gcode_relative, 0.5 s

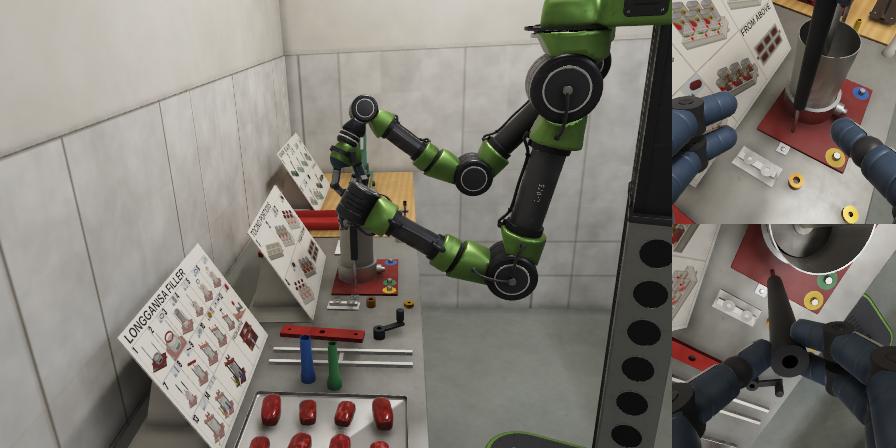R 622 -3 1099, -7 -5 -100, -57 -82 8, 10, tips 0 -14 144, 12 13 146, -12 14 146. L 541 124 1081, 61 -61 -51, -71 -70 0, 57, tips 0 38 146, 12 -36 147, -12 -37 146. Base. Camera -4 1304 1567, 43 -83 -36, -90 -44 -5

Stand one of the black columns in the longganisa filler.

T1 G91 G1 X0.1 Y-0.3 Z-69.7 A-0.1 B0.2 C0.0 S0.0
T2 G91 G1 X0.0 Y0.0 Z0.0 A0.0 B0.0 C0.0 S57.5
